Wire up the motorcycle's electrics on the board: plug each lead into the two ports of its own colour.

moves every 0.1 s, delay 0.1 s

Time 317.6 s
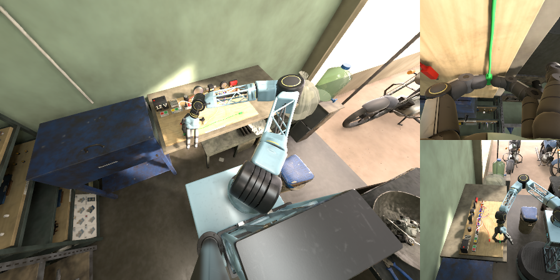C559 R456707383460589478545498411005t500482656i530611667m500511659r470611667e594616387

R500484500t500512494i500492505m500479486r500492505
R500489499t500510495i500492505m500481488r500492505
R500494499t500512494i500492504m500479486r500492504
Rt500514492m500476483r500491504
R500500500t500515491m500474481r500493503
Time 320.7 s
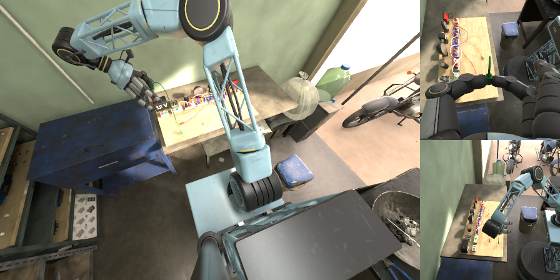C559 R433611386568572514521499402005t500482656i530594677m500511659r470594677e496535356

R509541524501499498500e483500490
R511548525501499498500e486507500
R512552528501499498500
R512555531501498498500
R511554530501498497500
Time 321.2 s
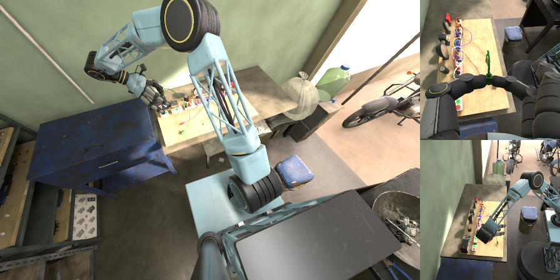C559 R437634399573566516521499402005t500482656i530594677m500511659r470594677e487540355

R511553529502498496500
R510554530502497496500
R509551530502497495500
R508547530502497495500
R504531529501494496500
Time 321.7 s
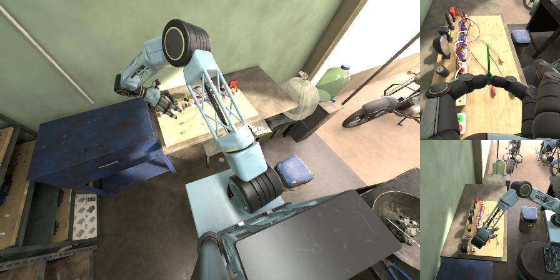C559 R443662416578559520525500403005t500482656i530594677m500511659r470594677e480558367

R500511528501491497500
R493491526501486498500
R487480525500481499500
R484486523500476498500
R485502521500474498500
